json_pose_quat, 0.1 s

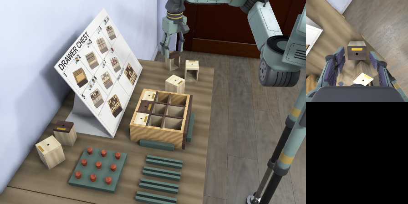R 649 -29 88, 0 0 -100, -50 -87 0, 65. Base. Camera 211 954 720, 36 -67 -65, -88 -48 0
{"arm": {"position": [0.649, -0.029, 0.088], "rotation": [0.002, 0.966, -0.257, -0.001], "gripper": 0.065}, "base": [0.000, 0.000, 0.000]}

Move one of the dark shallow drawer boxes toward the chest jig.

{"arm": {"position": [0.649, -0.029, 0.081], "rotation": [0.001, 0.966, -0.257, 0.000]}}
